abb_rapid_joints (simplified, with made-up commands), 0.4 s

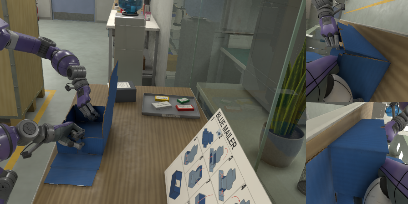R joints 63 58 -62 118 11 -21 -22, 540 -122 48, 88 -1 -47, 3 100 4, 0, tips 17 40 106, 19 54 109, 7 45 63, -10 43 56. L joints 82 58 -73 109 77 -30 -63, 530 121 29, 60 -8 -79, 7 100 -5, 8, tips 15 -37 122, 20 -60 124, 5 -60 124, -13 -59 121. Torso joints 385. Base. Camera 715 -982 636, 6 90 -42, 100 -3 8
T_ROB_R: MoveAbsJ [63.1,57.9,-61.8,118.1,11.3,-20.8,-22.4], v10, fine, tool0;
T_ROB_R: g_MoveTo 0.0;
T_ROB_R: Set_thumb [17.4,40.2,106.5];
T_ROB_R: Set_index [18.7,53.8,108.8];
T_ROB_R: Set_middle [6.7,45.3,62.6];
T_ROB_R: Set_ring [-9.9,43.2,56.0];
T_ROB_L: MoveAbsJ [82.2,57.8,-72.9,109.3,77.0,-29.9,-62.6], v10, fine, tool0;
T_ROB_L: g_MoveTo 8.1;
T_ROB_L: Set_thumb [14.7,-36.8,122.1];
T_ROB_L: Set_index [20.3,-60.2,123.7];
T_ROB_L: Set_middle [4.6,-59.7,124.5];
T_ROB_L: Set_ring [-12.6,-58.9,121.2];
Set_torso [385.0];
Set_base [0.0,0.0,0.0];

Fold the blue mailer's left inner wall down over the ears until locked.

T_ROB_R: MoveAbsJ [59.4,56.6,-59.2,117.0,6.6,-19.7,-21.8], v40, fine, tool0;
T_ROB_R: Set_thumb [19.8,54.9,96.6];
T_ROB_R: Set_index [22.2,39.5,98.5];
T_ROB_R: Set_ring [-9.9,43.3,56.0];
T_ROB_L: MoveAbsJ [73.3,55.9,-68.2,115.4,40.4,-32.6,-38.3], v100, fine, tool0;
T_ROB_L: g_MoveTo 0.0;
T_ROB_L: Set_thumb [18.2,-44.3,120.5];
T_ROB_L: Set_index [20.4,-55.7,122.3];
T_ROB_L: Set_middle [4.6,-54.5,122.6];
T_ROB_L: Set_ring [-12.1,-54.9,120.2];
Set_torso [384.2];
Set_base [0.2,0.0,0.0];
